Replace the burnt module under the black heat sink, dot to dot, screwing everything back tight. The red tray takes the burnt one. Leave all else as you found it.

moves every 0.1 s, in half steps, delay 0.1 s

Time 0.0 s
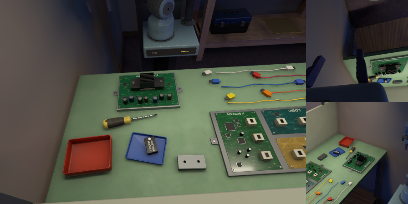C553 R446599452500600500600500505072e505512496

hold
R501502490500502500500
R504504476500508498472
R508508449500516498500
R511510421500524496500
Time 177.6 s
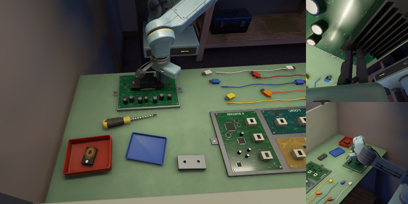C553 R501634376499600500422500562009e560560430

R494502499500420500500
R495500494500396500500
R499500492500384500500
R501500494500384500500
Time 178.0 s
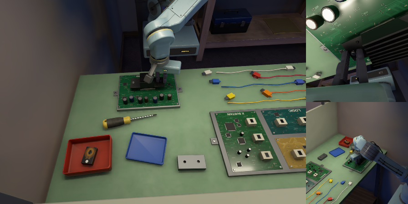C553 R500634376499600500401499510016e552552431

R503500494500384500500
R503498494500384500500
R505498493500382500500
R506500495500382500500
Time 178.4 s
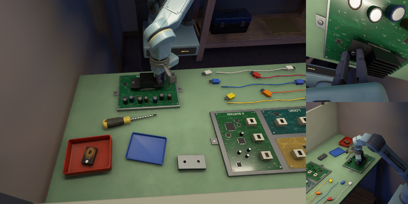C553 R500634374500600500429500430016e541542434

R508500497500382500500
R508500499500384500500
R506500501500386500500e464484507
R506500503500384500500
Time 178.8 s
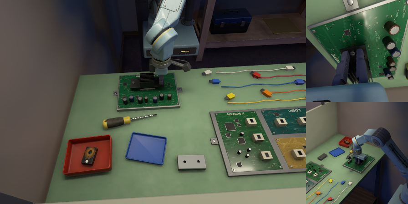C553 R502634374500600500510500400016e530536436

R507500505500384500500
R505500506500382500500
R505500506500384502500
R505500508500384500500
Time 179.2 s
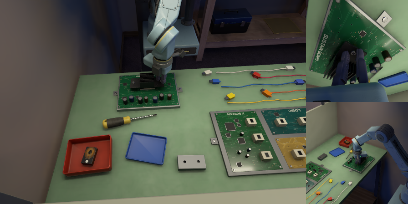C553 R503634374500600500583500444016e521533437

R501500508500384500500
R499500506500386500500
R499498508500384500500
R495500508500386500500
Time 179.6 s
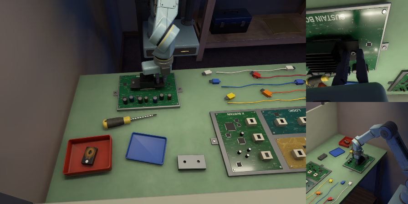C553 R504634376500600501596500530016e513531439

R494500505500384500500
R494500503500382500500
R492500503500384498500
R492502501500384498500
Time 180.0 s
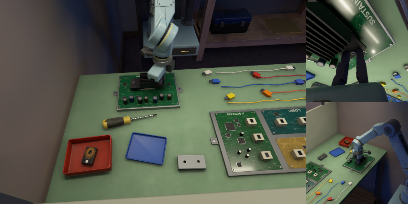C553 R503634377500600501539500592016e504530440

R492502499500388500500
R494500499500392500500
R496500496500410500500
R499500494500438500484
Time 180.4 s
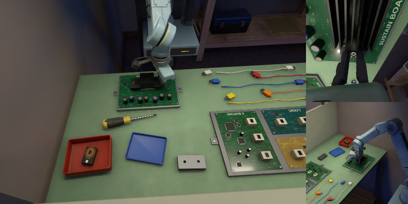C553 R501634377500600501455499590016e496531440

R502500496500484500500
R502500500500532498500e516498501
R504500500500574500500
R504500502500602500500
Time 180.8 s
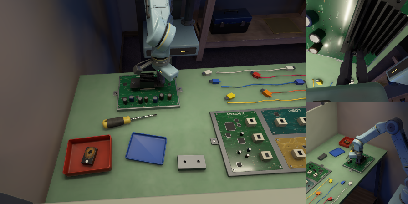C553 R501634377500600501443500582009e495531439

R504500500500616500500
R506500499500618500500
R504500498500618502500
R504500498500616502500
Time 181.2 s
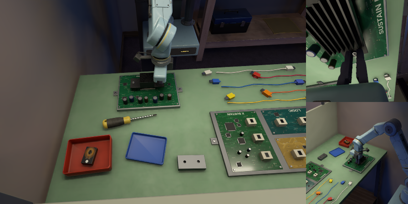C553 R502634377501600500521499598009e502531439

R504500496500618500500
R504500496500618500500
R502500496500618500500
R501500494500614500500e546506494
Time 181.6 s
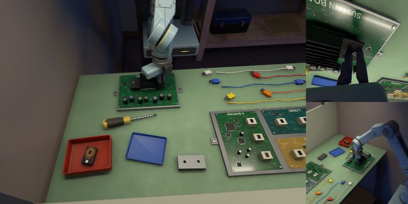C553 R503634376500600500589500545009e510531439

R499500494500616500500
R499500494502616502500
R498500496502618500500
R498500496500616500500
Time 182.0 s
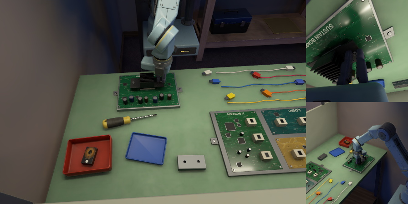C553 R503634375500600500592500460009e519533438

R496500496500618500500
R496500498500618500500
R496500498500616500500
R496500500500614500500
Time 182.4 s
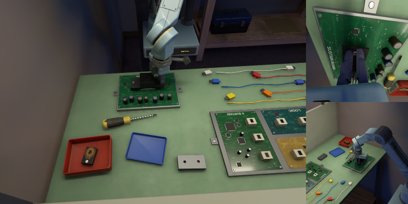C553 R502634374500600500527500404009e528535436

R496500500500616500500e553528491
R496500502500616500500
R496500502500616500500
R496500504500618500500
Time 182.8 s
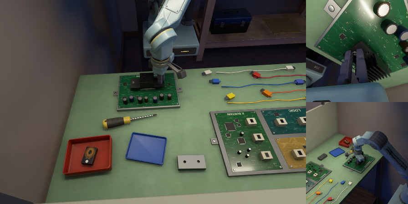C553 R501634375499600500444500417009e539541435

R498500504500616500500
R498500504500618500500
R500500504500616500500
R500500504500616500500
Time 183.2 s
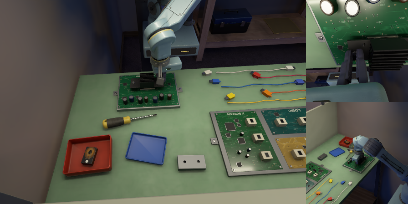C553 R500634375500600500400500491009e550549432

R502500504500594500500
R502500502500562500500
R502500500500534500500
hold
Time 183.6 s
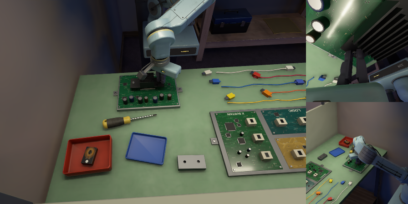C553 R501634376500600500418500558009e559559430

hold
R498498500500478500510
R494498501500454500506
R494498499500426500500
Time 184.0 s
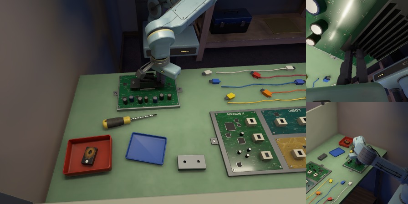C553 R501634376500600500418500557013e559559430

R497500494500402500500
R499500494500394500500
R499500494500392500500
R501500494500390500500
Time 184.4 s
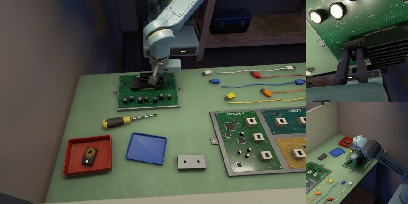C553 R500634375500600500400500495015e550550432

R503500494500392500500
R505500493500392500500
R506500495500392500500e461474507
R506500497500392500500
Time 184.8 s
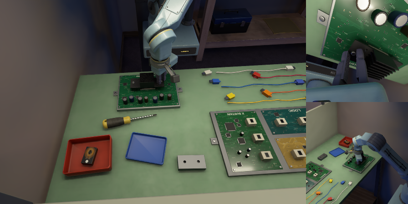C553 R501634374499600500436500423015e539542434

R508500499500390500500
R506500499500394500500
R506500501500394500500
R506500503500392500500
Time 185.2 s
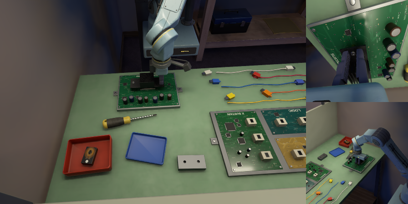C553 R502634374500600500513500401015e530537436

R504500504500398500500
R502500504500418500500
R500500504500444500485
R498500504500492500500
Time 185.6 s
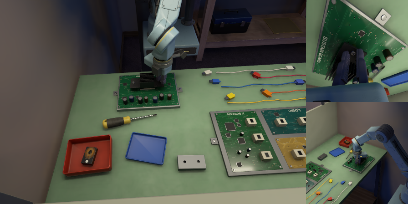C553 R503634374500600500576500435015e522533437

R496500500500534500500
R498500498500572500500
R498500498500598500500
R496500498500608500500e548518494
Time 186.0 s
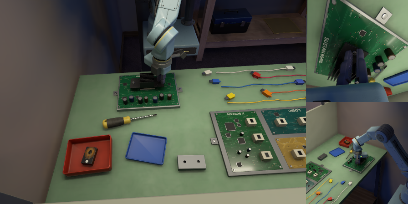C553 R502634375500600500563500422009e523534437

R496500498500606500500
R496500500500606500500
R496500500500608500500
R496500502500608500500
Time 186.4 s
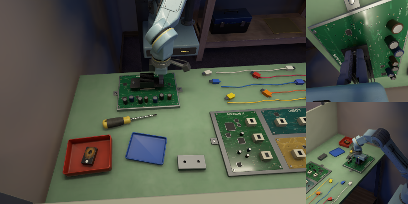C553 R501634374499600500487500401009e533538436

R498500502500610500500
R498500502500606500500
R498500502500608500500
R498500502500608500500
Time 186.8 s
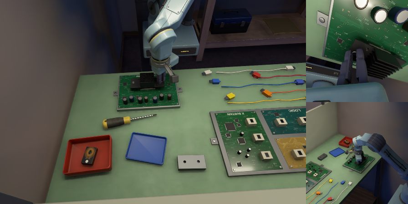C553 R501634375499600500419500442009e543544434

R500500504500610500500
R500500504500608500500e553552487
R502500502500604500500
R502500502500584500500
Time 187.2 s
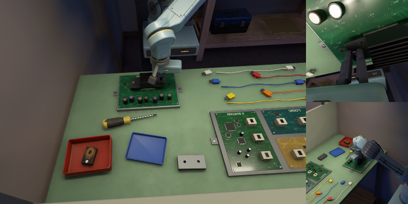C553 R500634376499600501402499519009e554553431

R502500500498558500500
R500500500498530500500
R500500498500510500500
hold
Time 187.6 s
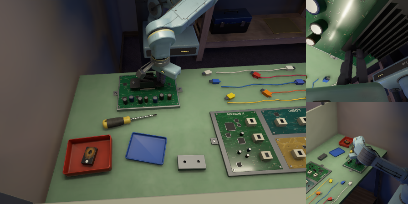C553 R501634376499600500421499561009e560560430

hold
R500500498500498500510
R500500498500498500506
hold
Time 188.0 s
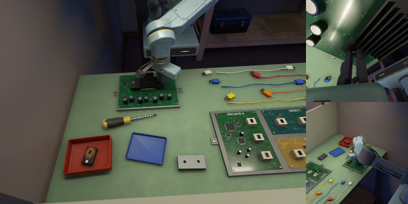C553 R501634376499600500422499562012e560560430

hold
R500500500
R498498500
hold
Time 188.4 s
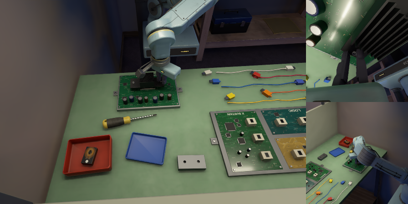C553 R501634376499600500422499562015e560560430

R498494500500496500500
R498486502500484498500
R500470502498464496500
R496458498497440494500
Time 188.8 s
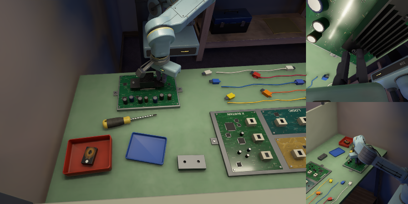C553 R500632376500600500416500555015e559558430

R493454491497420494500
R478460474495410492500
R459472449493406493500
R442486429491406493529
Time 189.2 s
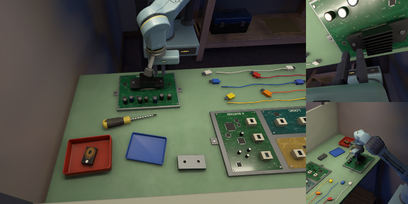C553 R497623372506600499400506497015e546545434

R433498418491406493500
R428504412489406493500
R426512408487406493500
R428516412485410493500
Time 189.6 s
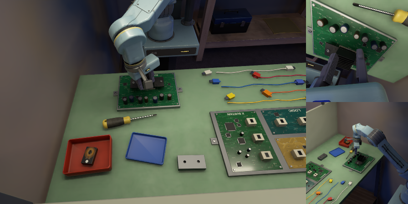C553 R482623354512599499427508432044e523547423

R435518419486418495500
R441520427486424495500
R450522438486432495500
R457524450486440495500
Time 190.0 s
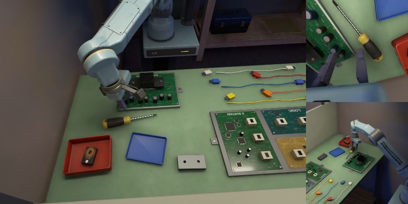C553 R468627337518598498480501402044e500561411

R466522457488444497500
R475520468490454499500
R486518481492466499500
R495508492494482499500
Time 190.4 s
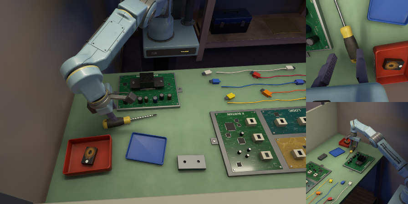C553 R461631329521598497518493402044e485576405

hold
R500500500500500500500
R502500500
hold
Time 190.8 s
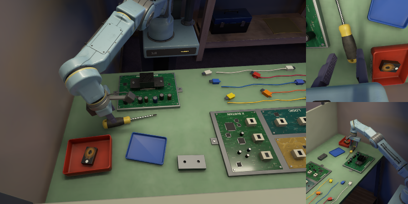C553 R461632329522597497523491403044e484578405

R500500500500500500496
R502506498
R504512498
R504522496
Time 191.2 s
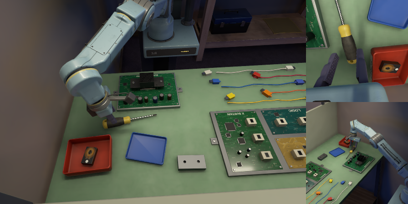C553 R461633328522597497523492403040e484578405

R504528496
R502532498
R500532502
R498530504
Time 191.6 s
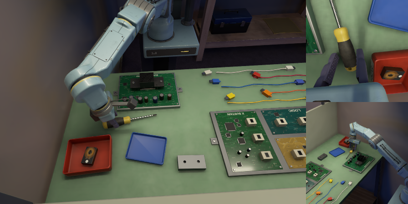C553 R462639328522597497523492403040e484580404

R500522504
R500514504
R498506504
hold
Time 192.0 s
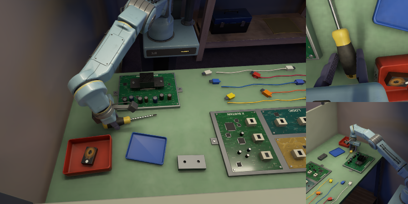C553 R462643329522598497523491403039e485580404

hold
R500502500500500500461
hold
hold
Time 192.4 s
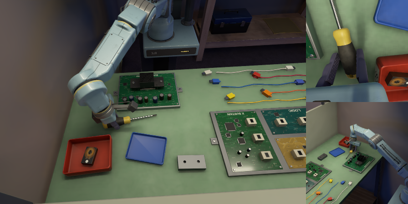C553 R461643329522598497523492403032e485580404

hold
hold
hold
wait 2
R500484498498498504500
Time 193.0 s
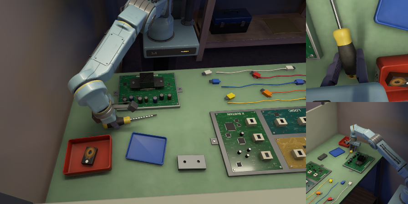C553 R461643329522598497523492403031e485580404

R502462496495496510500
R506428495490494519500
R507404493486494527500
R510388495483492532500
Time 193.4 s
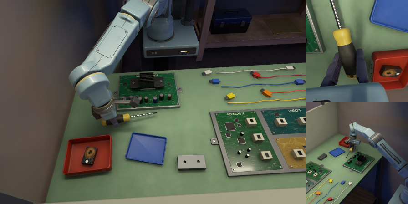C553 R462635328514599493527490404030e489573406

R512384499481490536500e567420536
R509396513481490538500
R506410528481490540500
R502426544480490542500
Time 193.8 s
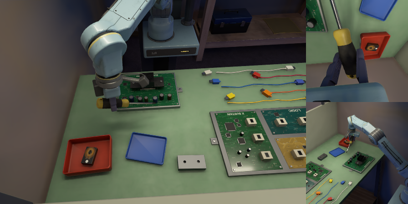C553 R464611328489597480537485408030e502556414

R499442556478490542500
R502452564478488544500
R504454568480488544500
R510460565480490542500
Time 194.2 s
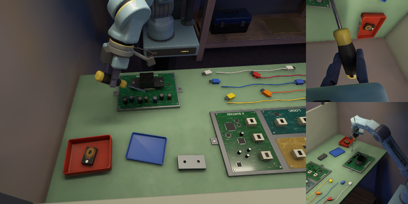C553 R464597340462585463550485415030e518537431

R509470561481492538500
R509478555485492533500
R511480555485492533500
R511482555483492532500
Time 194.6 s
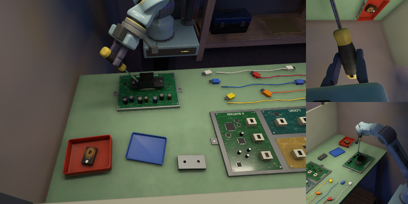C553 R466590353444565449560489421030e534530447

R515490555483492534500
R519500553483492534500
R524514542485492531500
R525528530486494527500
